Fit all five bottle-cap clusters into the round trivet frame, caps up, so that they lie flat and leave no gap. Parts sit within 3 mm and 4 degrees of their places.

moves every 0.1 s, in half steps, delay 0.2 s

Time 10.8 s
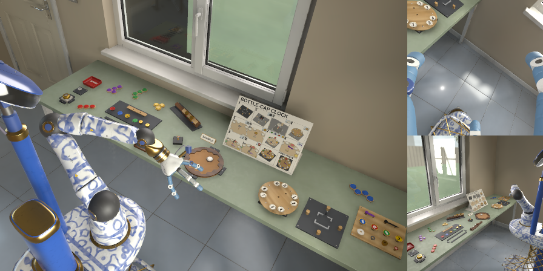C544 R507755445571565474463503407142t500418647i571541647m429541647e381710468

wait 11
R505496504500496500500
R512490506499488498500
R520484510500480497500
R525480513500474497500
R535478516498468497500
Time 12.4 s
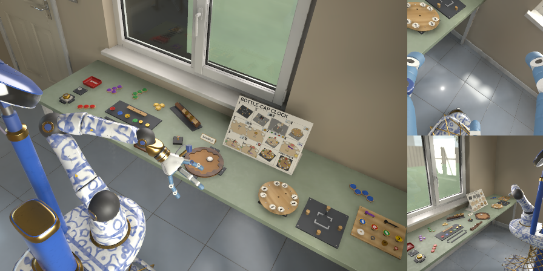C544 R508753446572565476467503406142t500418647i571541647m429541647e382708466

R543480517496464495500e536436419
R552486518495460494500e550434408
R559494520493458490500e566436409
R564508521490458490500
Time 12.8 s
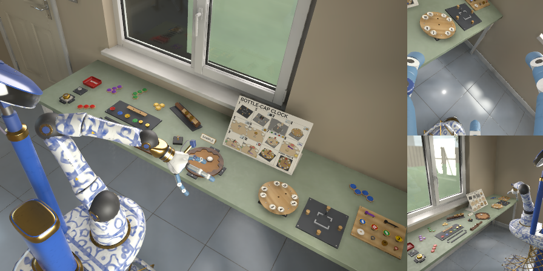C544 R516749450577563493489502401142t500418647i571541647m429541647e387696452

R570524525485458491500
R571542526483460491500
R570560532480460490500
R565578536474460490500
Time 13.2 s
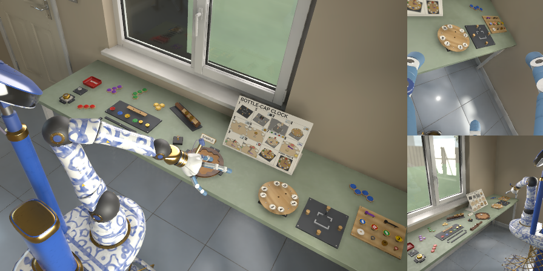C544 R532752456580558515524491403142t500418647i571541647m429541647e412682430

R555592538471462489500
R545600541469464489500e634514503
R533604540466464488500e623524522
R521606540466464488500e609532537
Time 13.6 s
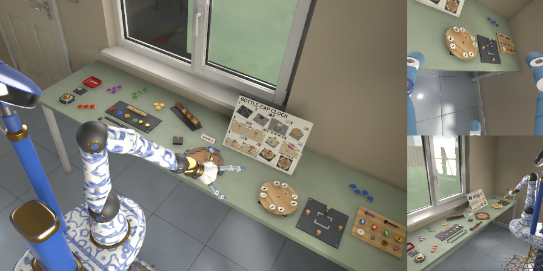C544 R545769463578557526549471418142t500418647i571541647m429541647e442681426

R511598534467468487500e596536542
R505588529470472488500e578538546
R501576524473474491500e561536544
R497562520477478493500e546532537
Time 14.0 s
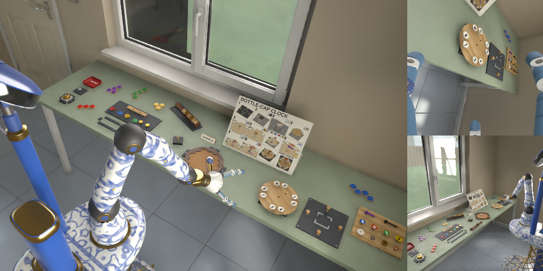C544 R550792472576558531563447443142t500418647i571541647m429541647e463689435

R495544514485484494500e532524528
R495528506491490495500
R497512502
R500502500498500501500
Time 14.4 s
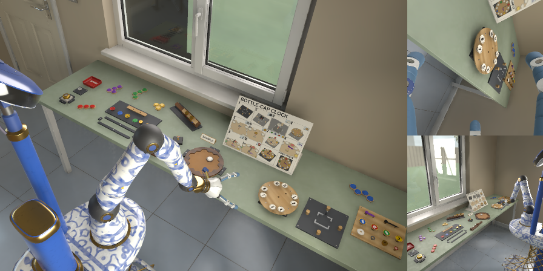C544 R549803476574558533567437461142t500418647i571541647m429541647e470694441

R500500500
hold
hold
R500494500
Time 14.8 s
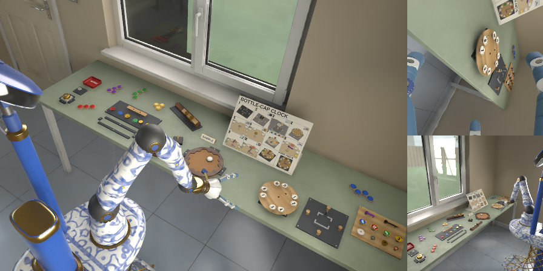C544 R549805476574558533567436463142t500418647i571541647m429541647e471694442

R500480500e499482498
R500464500e500464500
R500452500e499454498
R500448500e495452496
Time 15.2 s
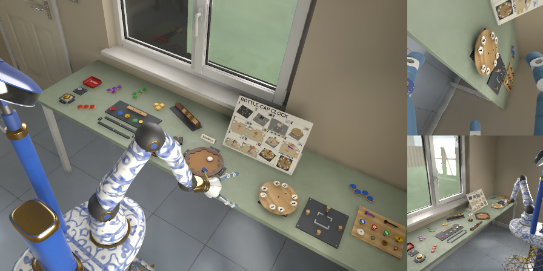C544 R549802476574558533567436463142t500418647i571541647m429541647e471693441

R499452498e496454498
R500460500e501460502
R500472500e511466504
hold
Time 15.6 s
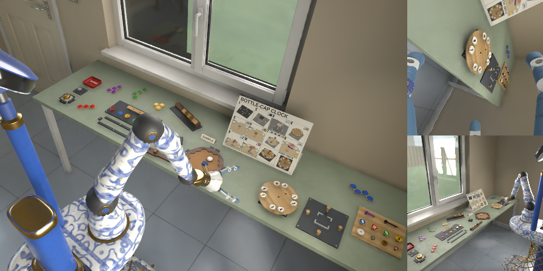C544 R549791476574559533567436463142t500418647i571541647m429541647e470683441

R502498499
hold
hold
hold
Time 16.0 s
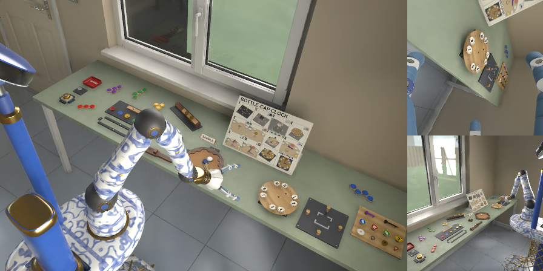C544 R549789476574559533567436463142t500418647i571541647m429541647e471678442

hold
B502497500
B506492501
B510486501
B513481502
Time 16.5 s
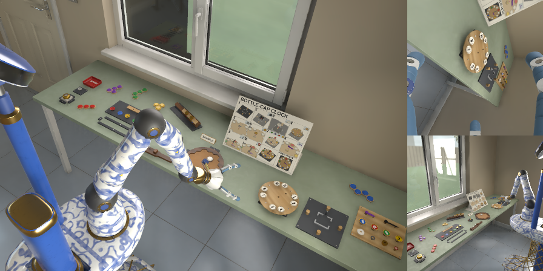C544 R549789476574558533567436463142t500418647i571541647m429541647e472678441

R500500500 B516476502
B520472503
B524467503
B527463504
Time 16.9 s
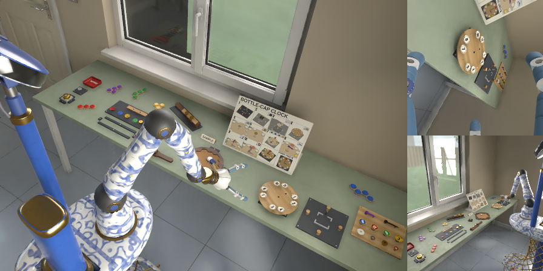C544 R559789476574558533567436463142t500418647i571541647m429541647e481678441

B529459504
B532455504
B534452505
B536449505
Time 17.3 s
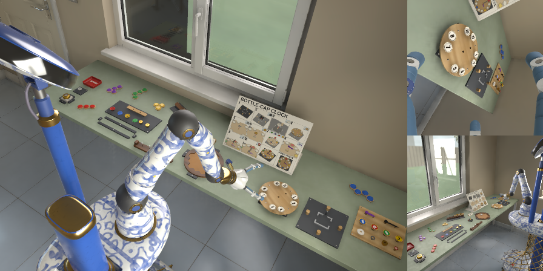C544 R577789478574558534568436464142t500418647i571541647m429541647e500678442

B538446505
B540444505
B541443506
B541442506
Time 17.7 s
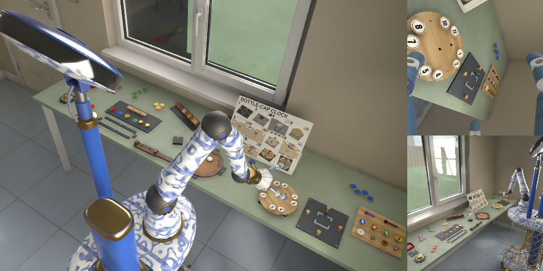C544 R604789480573558535568436465142t500418647i571541647m429541647e527678443

B542441506
B542441505
B542441505
B541442506
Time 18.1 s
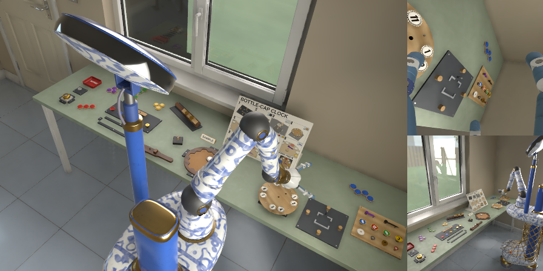C544 R634789482572559536569436466142t500418647i571541647m429541647e558678444

B540443506
B539445505
B538447505
B536450505
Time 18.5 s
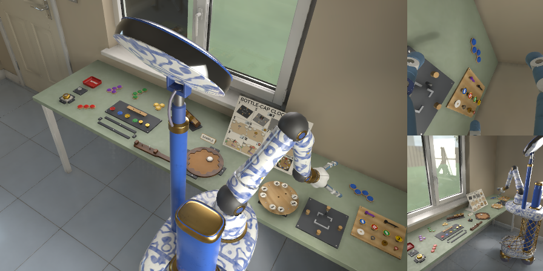C544 R664789486572559538569436468142t500418647i571541647m429541647e589678446

B533453505
B530457504
B528460504
B525465503
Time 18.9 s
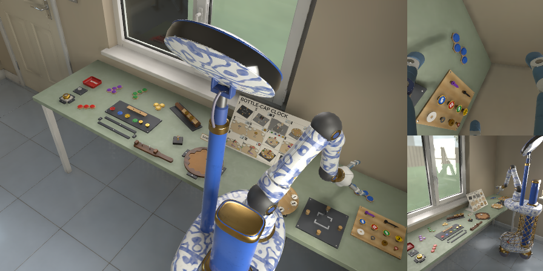C544 R690789489571559539570436469142t500418647i571541647m429541647e615678448

B522469503
B519474503
B516478502
B512483501
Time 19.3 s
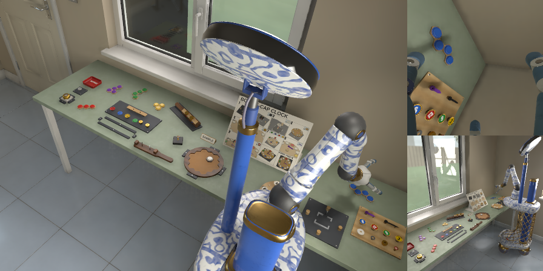C544 R709789492571559539570436469142t500418647i571541647m429541647e634678450

B508489501
B504495501
hold
hold
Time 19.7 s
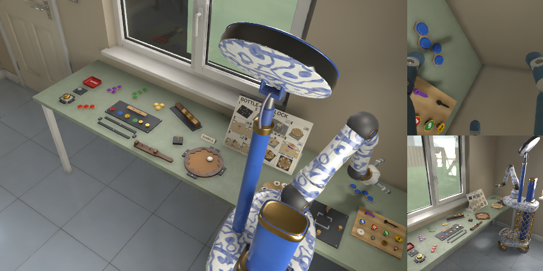C544 R718789493571559540570436470142t500418647i571541647m429541647e644678451

hold
hold
R500506523485490502500t500503500i498499500m502499500
R501514547470480505500t500508500i493496500m507496500
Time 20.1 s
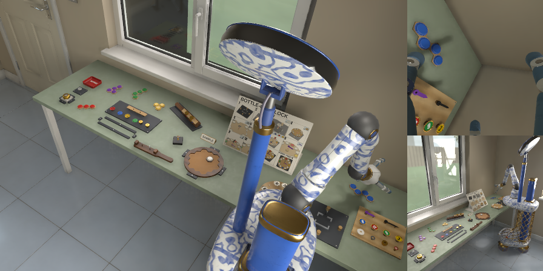C544 R718789493571559540570436470142t500418647i571541647m429541647e644678451

R500526557462474507500t500512500i490494500m510494500
R502534556459472514500t500511500i490495500m510494500
R503544557459476525500t500508500i491495500m509495500
R502554560461480536500t500506500i491495500m509495500
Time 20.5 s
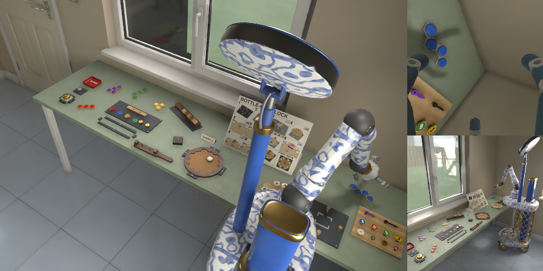C544 R718794503562570535576435496128t500428647i563536647m437536647e643681460

R502558553463480539500t500505500i491494500m509495500
R502558541465474538500t500505500i491494500m509495500
R501554532468466532500t500506500i491494500m509495500
R503550524471458525500t500507500i490495500m510494500
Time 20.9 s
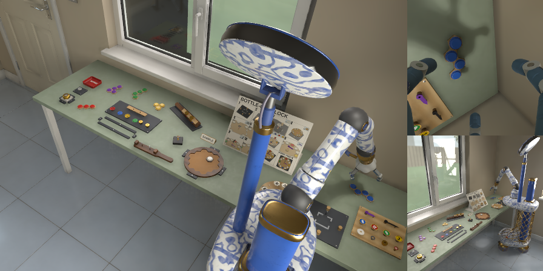C544 R718804513540589522587456522109t500435647i553531647m447531647e647689469

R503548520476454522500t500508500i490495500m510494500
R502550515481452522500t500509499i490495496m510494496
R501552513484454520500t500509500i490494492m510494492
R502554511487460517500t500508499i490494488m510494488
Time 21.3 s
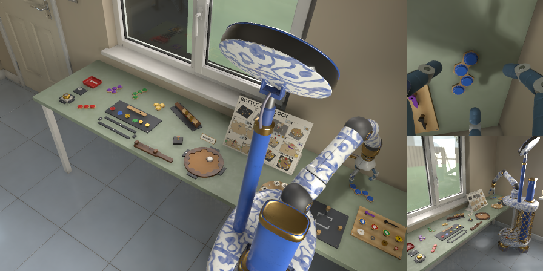C544 R718816519515598509582482555087t500443647i543525647m457525647e658704474

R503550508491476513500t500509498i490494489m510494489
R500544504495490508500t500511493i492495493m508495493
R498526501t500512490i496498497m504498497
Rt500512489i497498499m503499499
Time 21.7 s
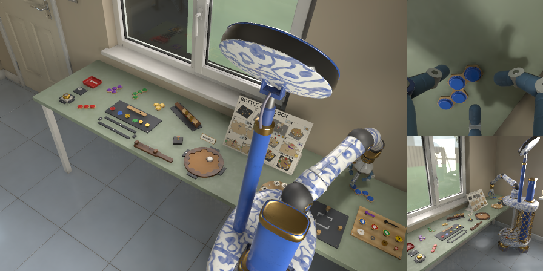C544 R718828521501600500564499577060t500454646i529517636m471517636e666720476

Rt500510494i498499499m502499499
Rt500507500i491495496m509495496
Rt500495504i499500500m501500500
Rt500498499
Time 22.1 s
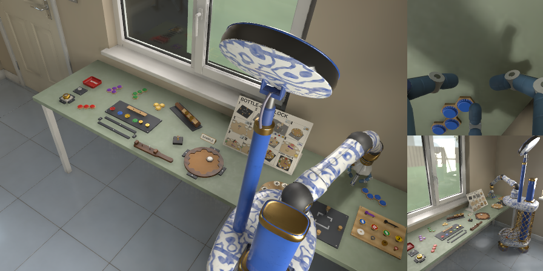C544 R718831521500600500563500578043t500469635i525514633m475514633e667723477

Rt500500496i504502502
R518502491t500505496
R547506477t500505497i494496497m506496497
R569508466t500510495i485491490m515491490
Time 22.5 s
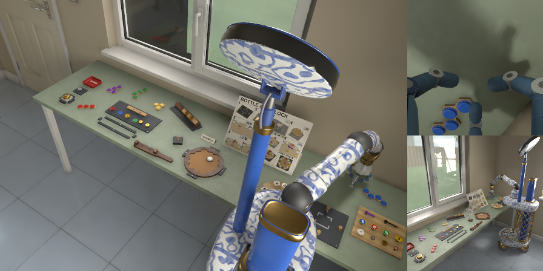C544 R718831521500600500563500578041t500468635i523514633m477514633e667723477

R574510463t500500499i501501500m498500500
R557508471t500498501m494503503
R526504486
R505500497
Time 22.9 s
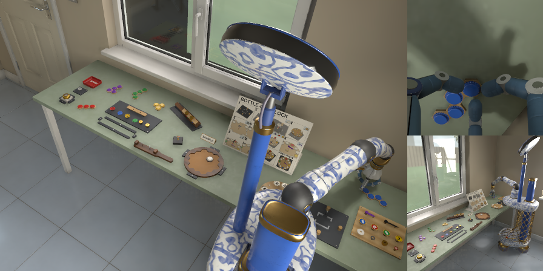C544 R731833515499600500563501578022t500476630i515508627m486509627e672732473

Ri502501501
hold
R500506500
R500520500
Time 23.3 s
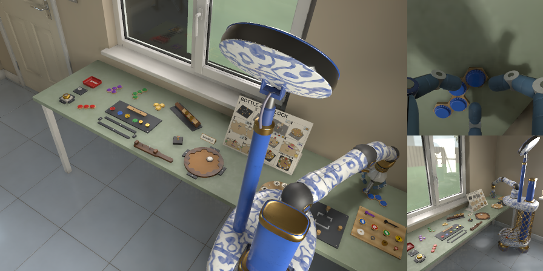C544 R734833513500600500563500578039t500472633i524514633m476514633e674735472

R501530502
R501530502
R497524499
R499516498
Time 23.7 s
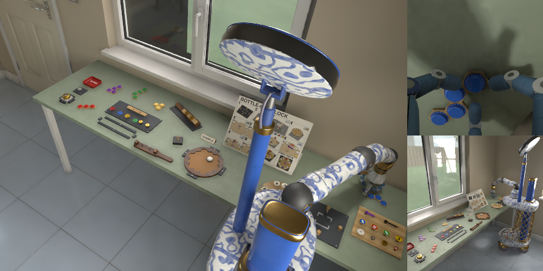C544 R734838513500600500563501578040t500472633i524514633m476514633e674738472

R500512500
hold
hold
Rt500504500i498498500m503499500
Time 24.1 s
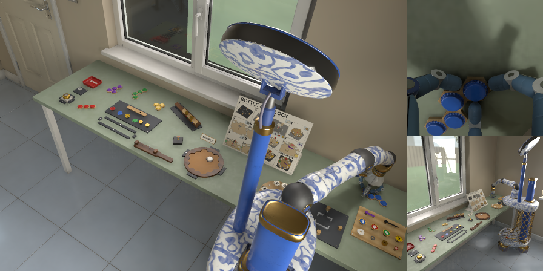C544 R734842513500600500563501578040t500472633i524514633m476514633e674742473

Rt500506500i496497500m505497500
hold
Rt500504500i495498500m504497500
Rt500498499i499500499m501499499
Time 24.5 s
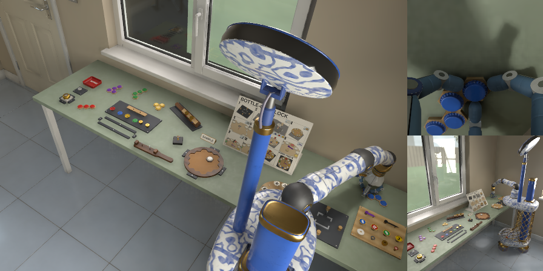C544 R734842513500600500563500578033t500476633i522512633m479512633e674742473

Rt500502498i495497497m505497497
hold
Ri495497498m505497498
Rt500503499
R500494500t500504498i494497497m506497497
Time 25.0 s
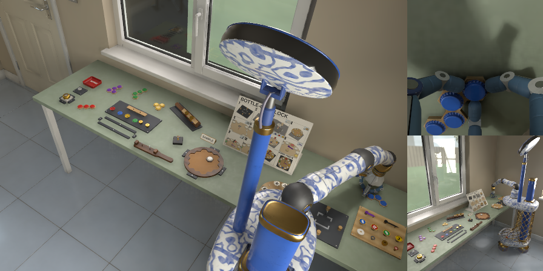C544 R734841513500600500563500578030t500476632i520511632m481511632e674741473

R500486500t500505498
R500470500t500505497i493496496m507496496
R499460498t500506497i492496496m508496496
R500472500i491495495m509495495
R500490500t500507496
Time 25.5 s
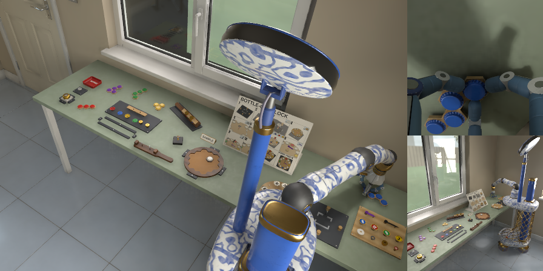C544 R734838513500600500563500578030t500476633i520511632m481511633e674739472

R500498500i490494494m510494494
Rt500508496i489494494m511494493
hold
R500494500502498499500t500509495i488493493m512493492
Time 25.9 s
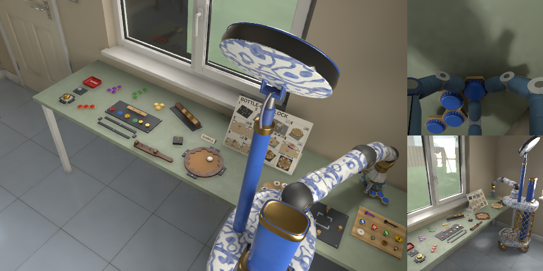C544 R734835513500600500563500578030t500476633i520511632m481511633e674736472

R497470499504496495500
R492442495507492489500t500510494i486492492m514492491
R481424493511482476500
R469418489518472465500
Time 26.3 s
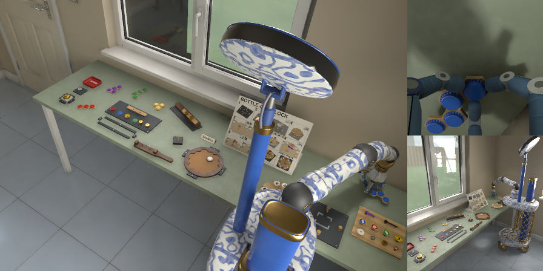C544 R734832513502600501562498579029t500476633i520511632m481511633e673732471

R454418484522470456500
R440426479523472450500
R423438479525478449500
R412452480526480451500
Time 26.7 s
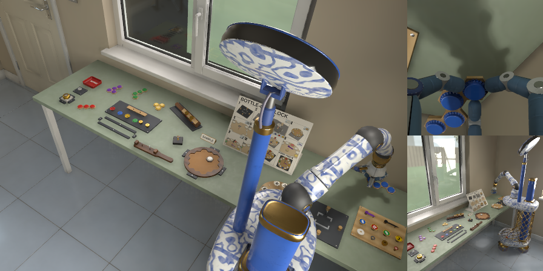C544 R729815511525595516543474586029t500476633i520511633m481511633e663702464

R401472482523476450500
R395488483514470454500
R397494486495464470500
R399498493476460489500
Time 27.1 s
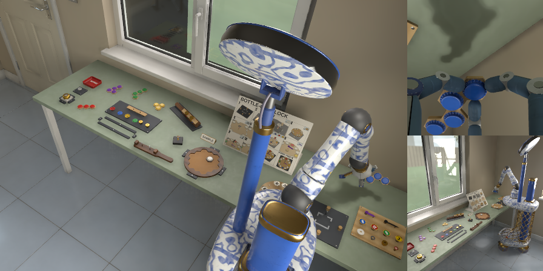C544 R711803508554574540512447584029t500476633i520511633m481511633e643684466

R398502500463458504500
R399502504457458515500
R393500506458458519500
R386500510461460520500
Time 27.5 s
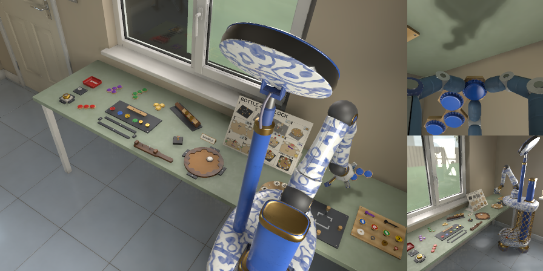C544 R688802506550574546480458589029t500476633i520511633m481511633e631679467

R380500516465460520500
R379500517471462518500
R378500520476462515500
R377502523480460513500
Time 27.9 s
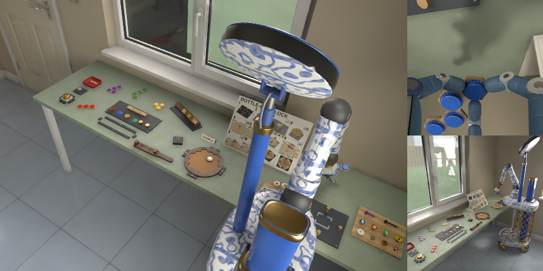C544 R660802509524591533455480587029t500476633i520511633m481511633e621672459

R377502525484458508500
R378502527489456505500
R376502528495456503500
R377502530501458502500
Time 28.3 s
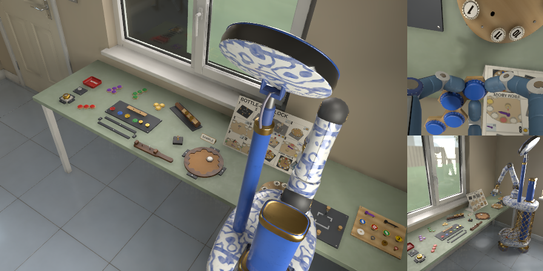C544 R636802513511596526434487574029t500476633i520511633m481511633e618671458

R377502530506458501500
R377504530510458501500
R380504530517460501500
R380502530522462501500
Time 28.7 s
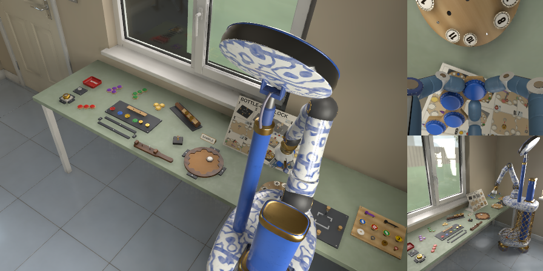C544 R606802520501596529412487546029t500476633i520511633m481511633e606671462

R380500530525462503500
R381500532528460504500e412516506
R384500533528458504500e419520506
R384502533526458500500e429524507
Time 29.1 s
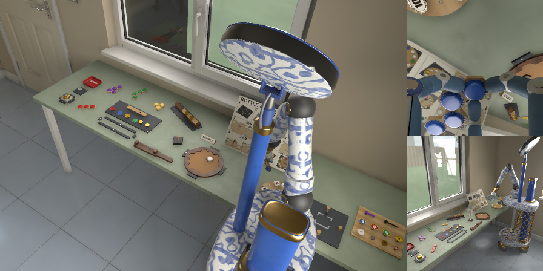C544 R582802526492591541404482520029t500476633i520511633m481511633e591673464

R381506532511460495500
R383514531495464489500
R392534527477468482500
R405550526462474474500i486492490m513492492
